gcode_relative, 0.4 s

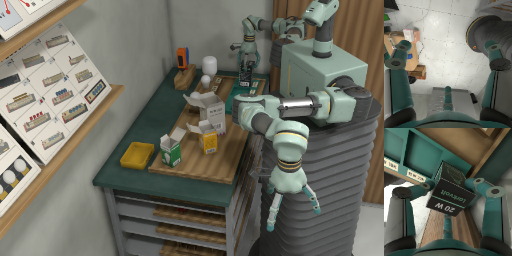R -75 -754 136, 7 -2 -100, -63 -77 -3, 70, tips 0 -37 146, 39 22 146, -40 23 146. L 424 439 356, 0 0 -100, 0 -100 0, 142, tips 0 82 147, 71 -41 147, -71 -41 147. Base. Camera 933 1184 1241, -27 -78 -57, -93 37 -6

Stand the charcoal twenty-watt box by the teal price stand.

T1 G91 G1 X4.7 Y1.0 Z-8.1 A0.0 B1.3 C0.0 S54.6
